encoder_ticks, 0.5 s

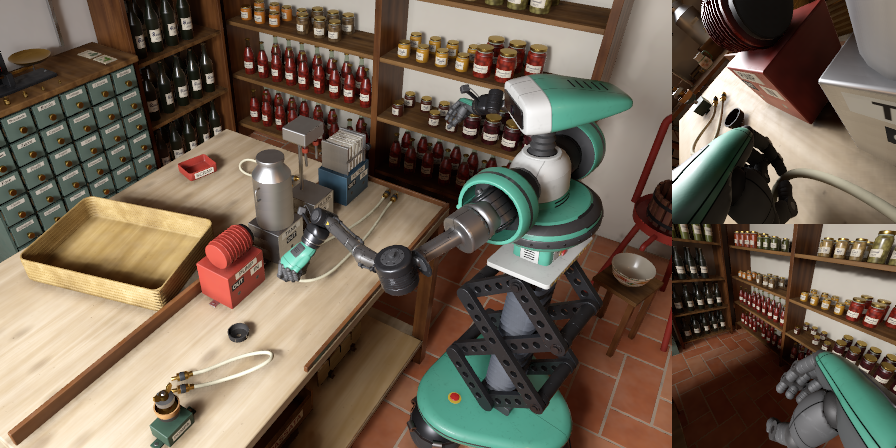R joints 31 65 -13 134 32 -89 99, 509 -294 228, 48 25 -84, 63 -77 13, 31, tips 15 24 124, 21 70 126, 4 70 125, -12 70 122, -27 73 109. L joints 45 71 -49 94 38 -87 98, 487 513 20, -1 0 -100, -25 -97 0, 0, tips 17 -35 107, 19 -56 109, 7 -45 62, -10 -43 56, -22 -42 51. Torso joints 247. Base. Camera -454 1322 1192, 54 -57 -61, -73 -69 0
2400,2783,1896,3567,2415,1035,3170,31,15,24,124,21,70,126,4,70,125,-12,70,122,-27,73,109,2561,2858,1493,3122,2475,1060,3160,0,17,-35,107,19,-56,109,7,-45,62,-10,-43,56,-22,-42,51,247,0,0,2048

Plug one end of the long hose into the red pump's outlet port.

2400,2783,1896,3567,2415,1035,3171,31,15,23,124,21,70,126,4,70,125,-12,70,122,-27,73,109,2572,2870,1506,3138,2488,1040,3148,0,20,-51,97,23,-38,97,7,-45,62,-10,-43,56,-22,-42,51,247,0,0,2048
